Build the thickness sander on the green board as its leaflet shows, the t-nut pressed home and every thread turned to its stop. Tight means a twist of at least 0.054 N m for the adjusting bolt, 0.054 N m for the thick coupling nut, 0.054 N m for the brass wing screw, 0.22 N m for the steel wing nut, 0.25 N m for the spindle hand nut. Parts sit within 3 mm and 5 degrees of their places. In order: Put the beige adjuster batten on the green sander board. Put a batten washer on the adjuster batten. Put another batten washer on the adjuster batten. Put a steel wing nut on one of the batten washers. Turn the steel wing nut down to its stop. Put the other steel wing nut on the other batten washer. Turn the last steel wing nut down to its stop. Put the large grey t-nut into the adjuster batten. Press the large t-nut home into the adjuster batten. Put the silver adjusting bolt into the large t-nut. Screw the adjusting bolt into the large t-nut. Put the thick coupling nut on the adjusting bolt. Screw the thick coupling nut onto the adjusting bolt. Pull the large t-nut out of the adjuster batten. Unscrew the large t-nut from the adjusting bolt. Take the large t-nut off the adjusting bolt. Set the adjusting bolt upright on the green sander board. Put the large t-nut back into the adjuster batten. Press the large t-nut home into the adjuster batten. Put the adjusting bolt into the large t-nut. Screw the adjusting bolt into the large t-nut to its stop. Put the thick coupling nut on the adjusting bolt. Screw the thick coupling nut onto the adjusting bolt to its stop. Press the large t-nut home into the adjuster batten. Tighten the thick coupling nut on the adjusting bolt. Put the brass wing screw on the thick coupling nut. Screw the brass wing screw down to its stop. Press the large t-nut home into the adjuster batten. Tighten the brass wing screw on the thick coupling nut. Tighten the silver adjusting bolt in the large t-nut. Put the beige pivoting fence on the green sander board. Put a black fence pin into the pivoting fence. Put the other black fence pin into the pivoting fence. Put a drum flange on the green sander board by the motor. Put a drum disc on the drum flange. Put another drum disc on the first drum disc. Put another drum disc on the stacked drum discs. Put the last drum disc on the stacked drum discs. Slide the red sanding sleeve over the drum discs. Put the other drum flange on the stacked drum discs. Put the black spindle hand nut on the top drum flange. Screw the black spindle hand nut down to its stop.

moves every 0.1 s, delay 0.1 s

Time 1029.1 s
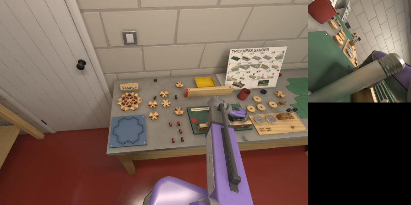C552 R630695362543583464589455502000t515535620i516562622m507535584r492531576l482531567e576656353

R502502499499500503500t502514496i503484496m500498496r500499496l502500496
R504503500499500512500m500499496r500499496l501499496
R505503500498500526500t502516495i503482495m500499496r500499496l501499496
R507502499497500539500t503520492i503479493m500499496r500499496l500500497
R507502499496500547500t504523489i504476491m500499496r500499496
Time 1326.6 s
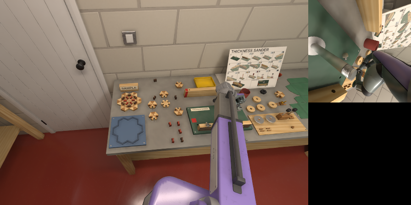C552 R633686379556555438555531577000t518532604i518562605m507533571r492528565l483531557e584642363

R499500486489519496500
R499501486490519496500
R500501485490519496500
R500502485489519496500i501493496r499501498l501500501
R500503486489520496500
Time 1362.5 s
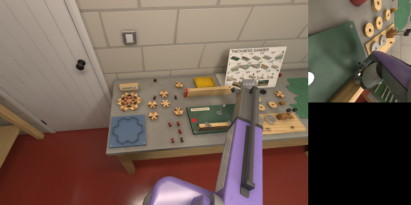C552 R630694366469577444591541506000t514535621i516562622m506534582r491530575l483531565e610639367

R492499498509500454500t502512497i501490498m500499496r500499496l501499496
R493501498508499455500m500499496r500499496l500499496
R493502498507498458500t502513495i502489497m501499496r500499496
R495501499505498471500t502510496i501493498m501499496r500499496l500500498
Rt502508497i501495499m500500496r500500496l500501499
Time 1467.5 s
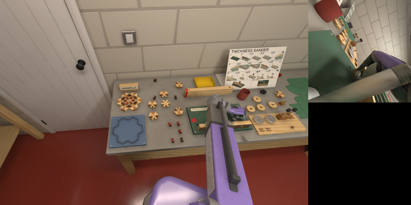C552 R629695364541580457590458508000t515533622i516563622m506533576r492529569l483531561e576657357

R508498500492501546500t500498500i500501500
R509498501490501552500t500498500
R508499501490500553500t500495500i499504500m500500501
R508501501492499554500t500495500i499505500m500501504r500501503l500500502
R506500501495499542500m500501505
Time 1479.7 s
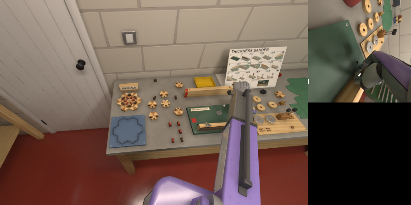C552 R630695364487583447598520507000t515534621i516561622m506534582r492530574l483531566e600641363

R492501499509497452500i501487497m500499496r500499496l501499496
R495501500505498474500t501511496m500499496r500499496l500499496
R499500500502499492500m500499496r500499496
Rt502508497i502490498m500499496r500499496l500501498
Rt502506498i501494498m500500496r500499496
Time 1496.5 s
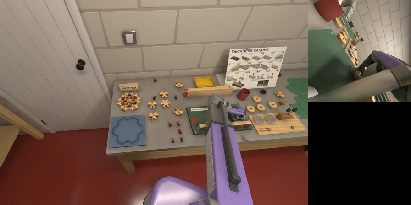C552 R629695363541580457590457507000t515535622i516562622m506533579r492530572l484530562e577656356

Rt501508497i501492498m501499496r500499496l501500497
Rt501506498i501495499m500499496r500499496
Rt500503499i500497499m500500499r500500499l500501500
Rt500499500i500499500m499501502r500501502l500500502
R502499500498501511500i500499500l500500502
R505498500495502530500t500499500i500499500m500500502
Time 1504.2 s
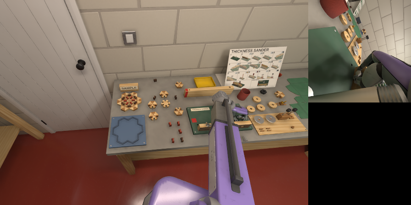C552 R630695363520586453598482508000t515533622i516565622m507533574r492529568l483531559e582652357

R509499502490500553500t500495500i500504501m500500501l500500501
R508500501492499554500t500494500i500505500m500501503r500500503l500500502
R506500501495499543500t500495500i500503500r499502505l499501508
R504499500498500523500m500500507r499502505
R501499499499500507500m500500507r499502505
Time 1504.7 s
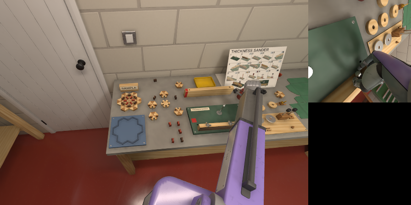C552 R630695364454567442580560507009t515527622i516569623m507533577r492530572l482531564e618639366

Ri499500500m499501506r500501503
Rr500501503l500501502
R500499499500500501500t500501500i500501500m499503504l500501504
R501500499500500508500t500504500i500497500
R502501499499500514500i500496500m500502502
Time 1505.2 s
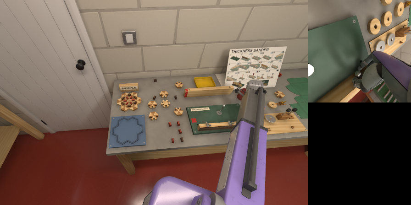C552 R631695363452566442578563507010t515527622i515569623m506535586r491532578l482532569e621639366

R502501500499501511500t500504501
Rt500504500i501496499
R500499499t499500500i500499500
R499499498500500496500t500504498i501495499m500499499r500499498l501500500
R497497498502500477500t501508497i501490498m500498496r500499496l501499497
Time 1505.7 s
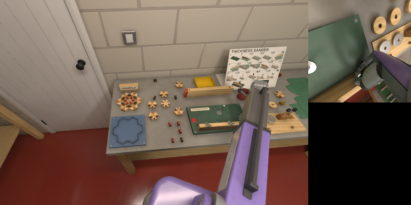C552 R631695364444559442570572505003t515532622i516564622m506537587r491532578l482533570e628640367

R494496498504500456500t502512496i502487497l501499496
R491496498508500443500m501498496r500499496l502499496
R490497498511500439500m501498496r500499496l502500496
R490499497512499439500t502512496i502489497m500498496r500499496l501500496
R490501498511498443500i502488497m500499496r500499496l501499496
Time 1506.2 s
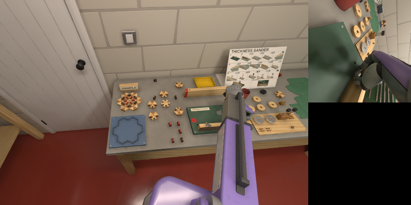C552 R630695363504587450600499508000t515534621i516561622m507533581r491530573l484531564e596642361

R493502499508498462500m500499496r500499496l500499496
R497501500504498483500t501510497m500499496r500499496l500500496
Ri502486496m500499496r500499496
Rt502509497m500499496r500500496l500500498
Rt502509497i501488497m500500497r500500496
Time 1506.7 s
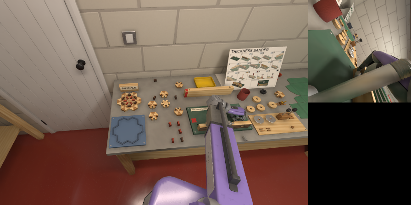C552 R630695363543580458589456508000t515535621i516562622m507532575r492529568l483531558e576658356

Rt501504499i500494499m500500499r500500499
Rt500501500i501500500m500500502r500500502l500500501
R502499499498501512500t500499500i501500500
R505498499495502531500
R508498500492502546500t500499500i499500500
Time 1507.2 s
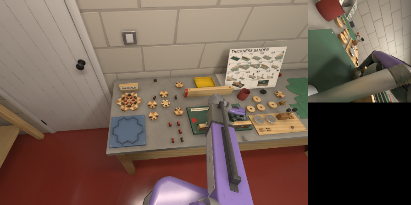C552 R630695363534583456594466508000t515534621i517565623m507532575r492529568l483531558e577656356

R509498501490500551500t500498500
R509499501490499553500t500494500i499504500m500500501l500500501
R508500501492499554500t501492500i500505500m500502505r500501505l500500506
R507500501495499543500i500503500m500502506r500502507l500501508
R504499500498499523500t500497501m500501506l500500505
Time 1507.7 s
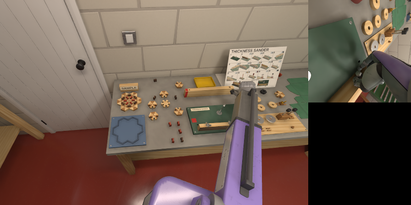C552 R630695363461572443585552507008t515527621i516569623m507533578r492529571l483531561e611639364

R501499499499500507500m500501505r500501503l500500502
Rr500501503l499501506
Rm500501503
R500499499500500501500t500502500i499501500m499503503
R501500499499500508500t500506500i499498500l500501502
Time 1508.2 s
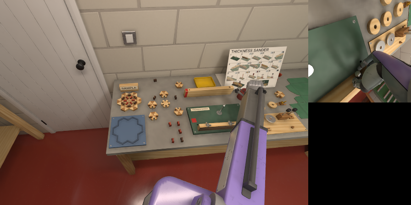C552 R631695363453566442579562507011t515525622i516569623m507534585r492531578l482532569e621639366

R502501499499500514500i500494500
R502501499499501511500t500505500i500497500
Rt500504500i501496500
Rt500502499i500498500
R499499499501500496500t501507498i501493499m500499498r500499498l501500499
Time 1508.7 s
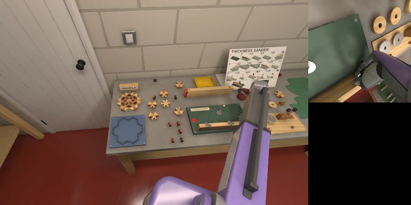C552 R631695363444558441569572505003t515533622i516564623m506537586r492532578l482532570e628640367

R497497499502500477500t501511496i502488497m501498496r500499496l501499496
R493496498504500455500t501513496i502487497m501498496l502499496
R491496498508501443500t502515495i502488497m500498496r500499496l502499496
R490497497511500440500m500498496r500499496l502500496
R490500497512499439500t502511496i502489497m500499496r500499496l501499496
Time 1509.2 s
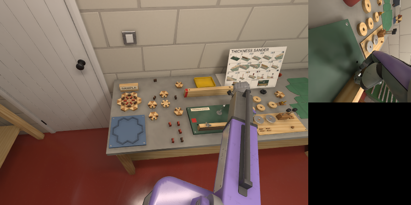C552 R630695363487584447598520507000t515534622i516561622m506534582r492530574l483531565e605640363

R490502498511498443500t501508497i500492498m500499496r500499496l501499496
R493501499507498463500t501506499i500494499m500499496r500499496l500500497
R498501500503498484500t501507498i501491498m500499496r500499496
Rt502510496i502485496m500499496r500499496l500501498
Rt502510496i502488497m500500496r500500496l500500498
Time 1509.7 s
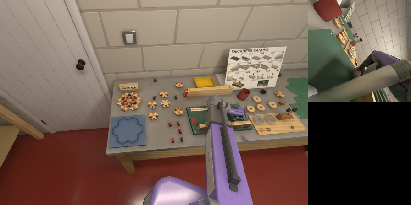C552 R630695363543580458590456508000t515535622i516562622m507532575r492529568l483531560e576657356

Rt502509497i502490498r500500496
Rt501504499i501495499m500500499r500500499
Rt500500501i500499500m500500502r500500502l500500501
R502499499498501511500t500499500i499500500
R505498499495502531500i499501500
R508498500492501546500t500499499
R508498501490500552500t500498500i500501500
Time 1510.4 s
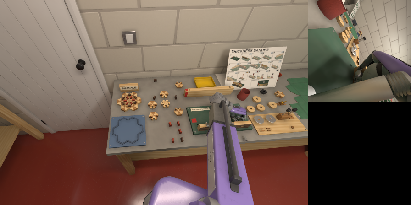C552 R630695363527585454596473508000t515534622i515564623m507533574r492529568l483531559e582652357

R508499501490499553500t500494500i500504500m500500501r500500501l500500501
R508500501492499553500t500492500i499506500m500501503r500500503l500501504
R507500501495500543500t501494500i500504500m500502506r499502507l500501507
R505499500498500524500t501498500i500501500m500502506r499502507l500501507
Rm500502505l499501504
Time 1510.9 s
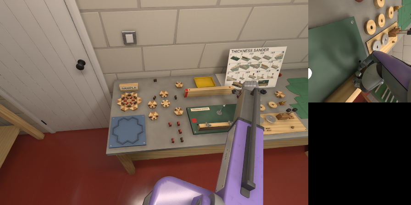C552 R631695363457570442582556507010t515526622i515569623m507534578r492529571l483531563e618639366

Rr500501503l500501502
Rm500501503r500501502l500501502
R500500499499500501500i500499500m500501505l500500504
R501500499499500508500t499504501i500495500l500500504
R502501499499500514500
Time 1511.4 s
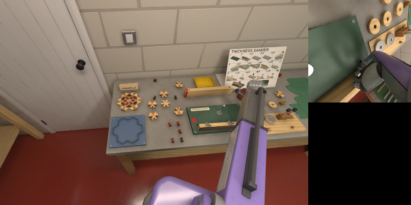C552 R631695363452566442578562507011t515526622i515569623m507536584r491531577l482532568e621639366

R502500500499500511500t500504500i501495499
R501500499t500501500i500499500
Rt501506498i501495499m500500499r500499498l500500499
R499499499501501496500t501510497i501491498m500498496r500499496l501500497
R496497499502501477500t502513495i502487497m500498496l502499496
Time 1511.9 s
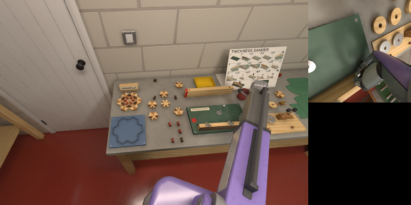C552 R631695363444558441569572506003t515531622i516563622m507536587r491531578l482532570e628640367

R493496498504500455500t501511496m500498496r500499496l502500496
R491496498508500442500m500498496r500499496l502500496
R490498498511500440500m500498496r500499496l501499496
R490500497512499440500m500499496r500499496l501499496
R491501498511498444500t502509497m500499496r500499496l500499496
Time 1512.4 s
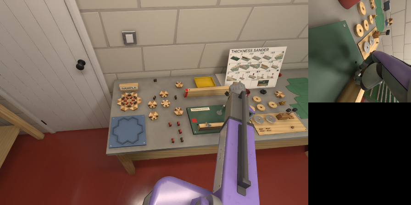C552 R630695363496586448599509508000t515534621i516561622m507533580r492530573l484531563e595643361

R493501499507498462500m500499496r500499496
Rm500499496r500499496l500500497
Rm500499496r500499496
hold
Rm500500497r500500497l501501499
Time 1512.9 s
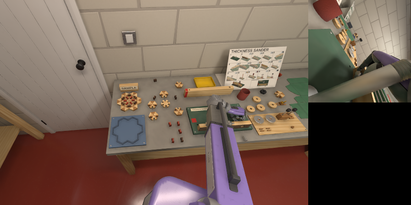C552 R629695363542580457590456508000t515535620i516562622m507531574r492528567l483530558e576658356

Rt501504499i501494499m500500499r500500499
Rt500499500i500499500m500500501r500500501l500500501
R502499500499500511500i500501500m500500502
R505498500495501530500t500499500
R508498500492501546500t500499500
R509498501490501552500t500499500i500501500
R509499501491500553500t500495500i499504500m500500501r500500501l500500501
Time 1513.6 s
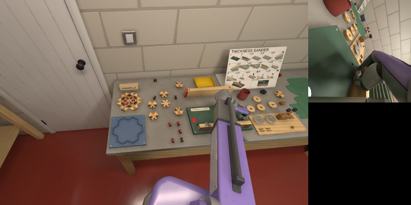C552 R630695363512587451599491508000t514533621i516565623m507532574r492528567l483530558e588647359

R508500501492499554500t500493500i499506500m500502506r500500503l499501504
R507500500495499543500t501493501i500504500l500500505
R504499500497500523500t501496501i500502500m500501506r499502507l500501509
R501499499499500507500m500501505r499503506l500501508
Rm500501504r500502505
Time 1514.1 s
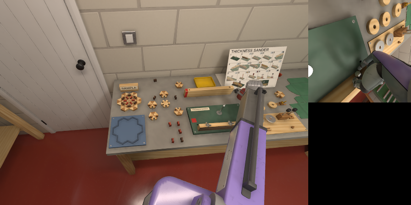C552 R631695363453567442579561506011t515525621i515570623m507533580r492528572l483531563e620639366

Rm499501503r500501502
R500500499500500501500t500502500i500499500m499503504r500501502l500501503
R501500499499500508500t500505500i500496500
R502500499499501514500
R502500500499501511500t500504500i500496499
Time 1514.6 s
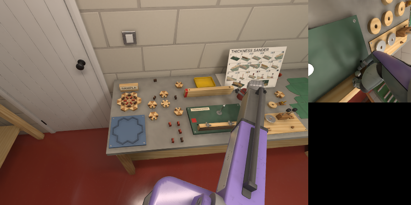C552 R631695363450564441576565506010t515527622i515569623m506536586r491531578l482532570e623639366

Rt500503500i501495499
R499499499500500500500t499503500i500497499
R499499498501500496500t500503500i500502500
R497498498502500477500t500501500i499505501m500499499r500500499
R494497498504500456500t500505498i500499500m500499497r500499497l501500499
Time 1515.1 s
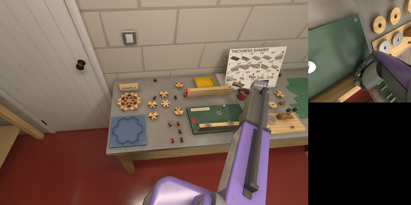C552 R631695363445560442571571505003t515532622i516564622m506537587r491532579l482532570e627640367

R490496498508501442500t501510496i501492498m500498496r500499496l501499496
R490497498511500440500t502512496i502489498m501498496r500499496
R490499497512499440500m501498496r500499496l501499496
R491501498511498443500m500498496r500499496l501500496
R494501500507498462500t501510497i501492498m500499496r500499496
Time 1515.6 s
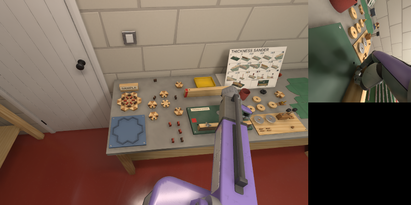C552 R630695363513587452599489507000t515535621i516563622m507534582r492531575l483531566e587647359

R498501500503498483500i501490498m500499496r500499496l501500496
R500500500t501510497m500499496r500499496l501500496
Rm500499496r500499496l501500496
Rt501506498i500494499m500499496r500499496l500500497
Rt501503499i500498499m500500496r500500496
